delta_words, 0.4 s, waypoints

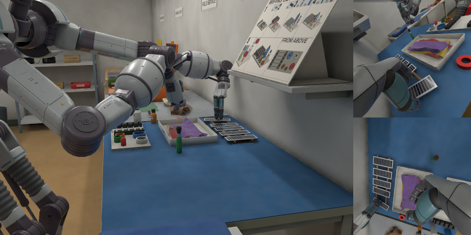R 16 256 1385, 22 32 92, 3 94 -34, 28, tips 21 34 153, 30 82 155, 6 82 154. L 213 407 1660, -2 100 -1, 15 2 99, 59, tips 21 -18 153, 30 -98 155, 6 -98 154. Base. Camera 455, 0 25 97, 100 2 0

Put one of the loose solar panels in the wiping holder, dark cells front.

R up 1 away 1t500500500i500500500m500500500 L right 0 tipaway 0 open 1t500500500i500500500m500500500 B500500500
